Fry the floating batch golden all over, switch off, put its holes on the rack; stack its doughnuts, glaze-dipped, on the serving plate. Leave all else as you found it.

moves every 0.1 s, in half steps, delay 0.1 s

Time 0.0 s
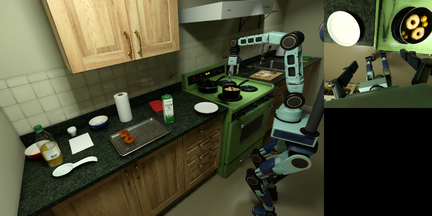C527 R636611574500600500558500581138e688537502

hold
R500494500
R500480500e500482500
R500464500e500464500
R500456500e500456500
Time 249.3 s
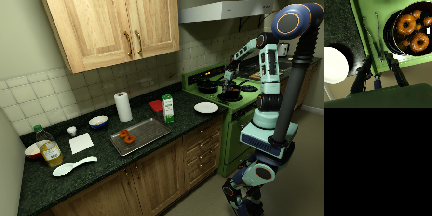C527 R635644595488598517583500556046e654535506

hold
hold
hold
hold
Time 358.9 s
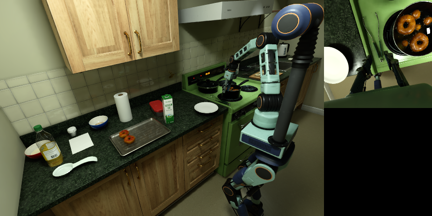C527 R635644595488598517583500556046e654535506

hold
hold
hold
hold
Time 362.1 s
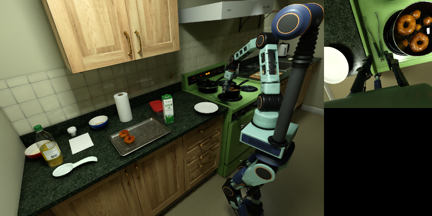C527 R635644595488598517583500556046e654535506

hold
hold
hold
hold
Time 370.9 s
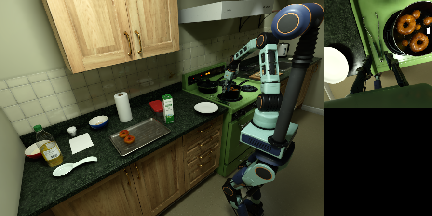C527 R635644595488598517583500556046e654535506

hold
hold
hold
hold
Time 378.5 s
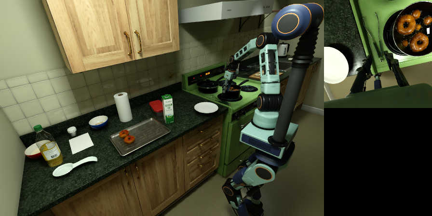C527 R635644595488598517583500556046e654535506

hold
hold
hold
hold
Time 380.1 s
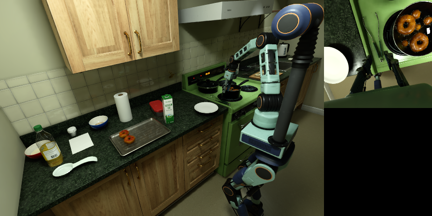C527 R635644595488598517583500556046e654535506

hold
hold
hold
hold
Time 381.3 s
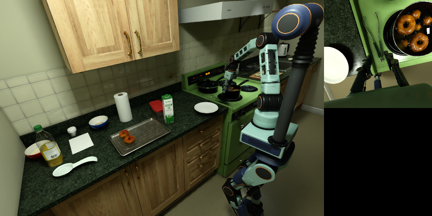C527 R635644595488598517583500556046e654535506

hold
hold
hold
hold
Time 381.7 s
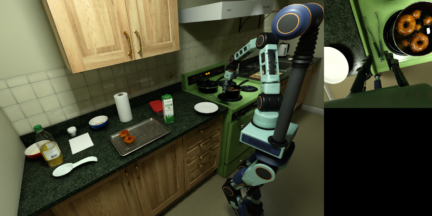C527 R635644595488598517583500556046e654535506

hold
hold
hold
hold
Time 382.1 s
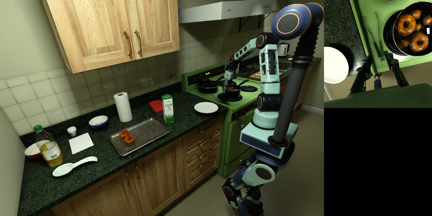C527 R635644595488598517583500556046e654535506

hold
hold
hold
hold
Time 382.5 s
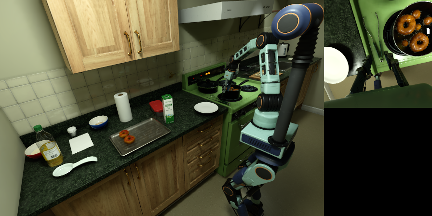C527 R635644595488598517583500556046e654535506

hold
hold
hold
hold
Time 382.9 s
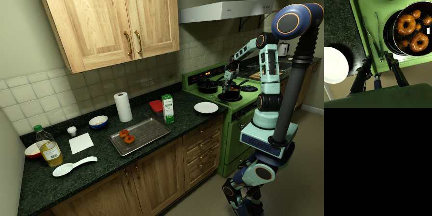C527 R635644595488598517583500556046e654535506

hold
hold
hold
hold
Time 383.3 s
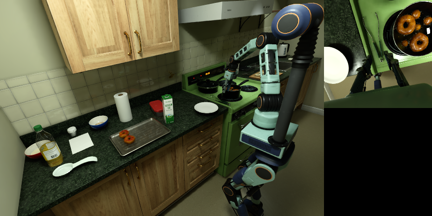C527 R635644595488598517583500556046e654535506

hold
hold
hold
hold
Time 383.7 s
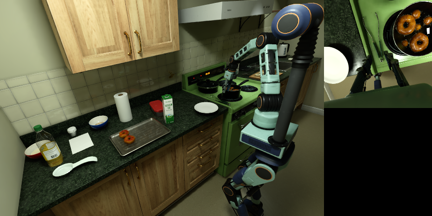C527 R635644595488598517583500556046e654535506

hold
hold
hold
hold
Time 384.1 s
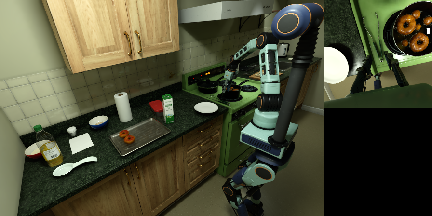C527 R635644595488598517583500556046e654535506

hold
hold
hold
hold
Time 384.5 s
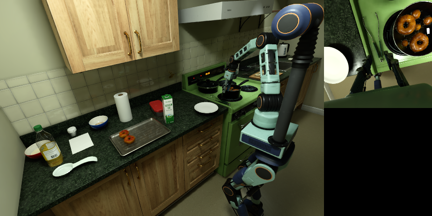C527 R635644595488598517583500556046e654535506

hold
hold
hold
hold
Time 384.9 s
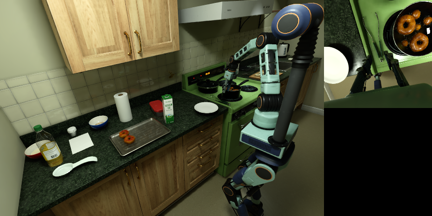C527 R635644595488598517583500556046e654535506

hold
hold
hold
hold
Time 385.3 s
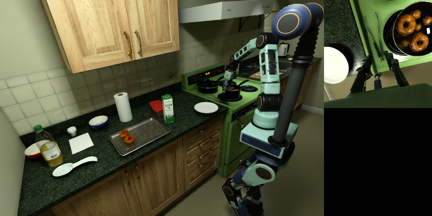C527 R635644595488598517583500556046e654535506

hold
hold
hold
hold
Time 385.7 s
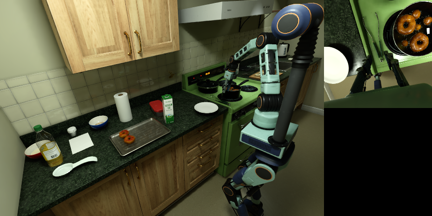C527 R635644595488598517583500556046e654535506

hold
hold
hold
hold
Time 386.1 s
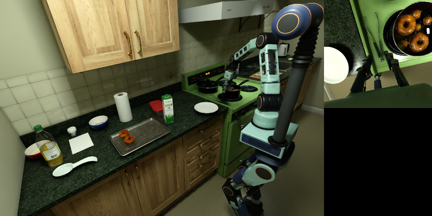C527 R635644595488598517583500556046e654535506

hold
hold
hold
hold
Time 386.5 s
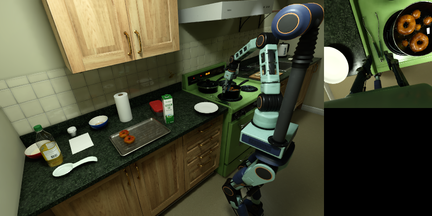C527 R635644595488598517583500556046e654535506

hold
hold
hold
hold
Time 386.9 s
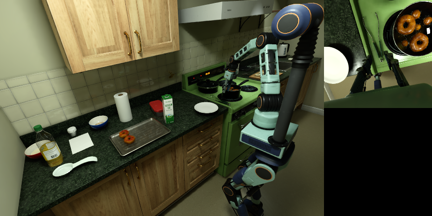C527 R635644595488598517583500556046e654535506

hold
hold
hold
hold
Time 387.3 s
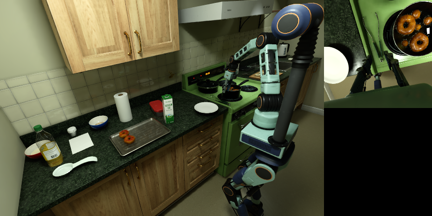C527 R635644595488598517583500556046e654535506

hold
hold
hold
hold
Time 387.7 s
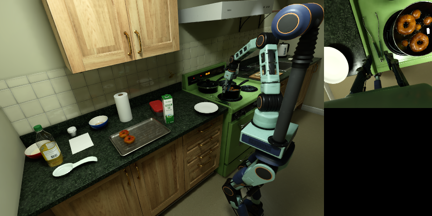C527 R635644595488598517583500556046e654535506

hold
hold
hold
hold
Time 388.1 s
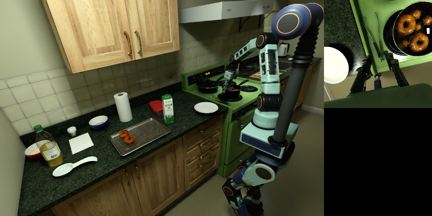C527 R635644595488598517583500556046e654535506

hold
hold
hold
hold
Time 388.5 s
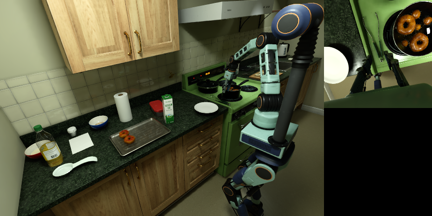C527 R635644595488598517583500556046e654535506

hold
hold
hold
hold
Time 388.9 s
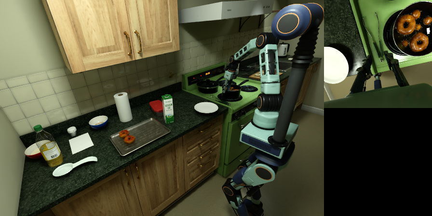C527 R635644595488598517583500556046e654535506

hold
hold
hold
hold
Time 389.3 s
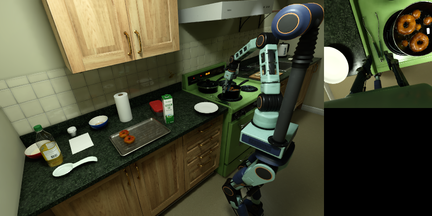C527 R635644595488598517583500556046e654535506

hold
hold
hold
hold
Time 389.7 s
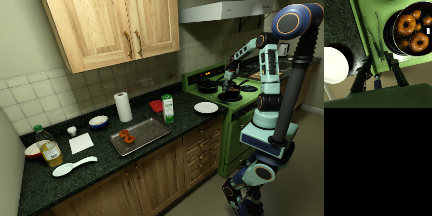C527 R635644595488598517583500556046e654535506

hold
hold
hold
hold
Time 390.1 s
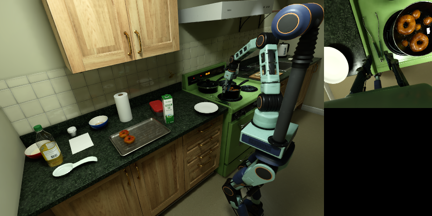C527 R635644595488598517583500556046e654535506

hold
hold
hold
hold
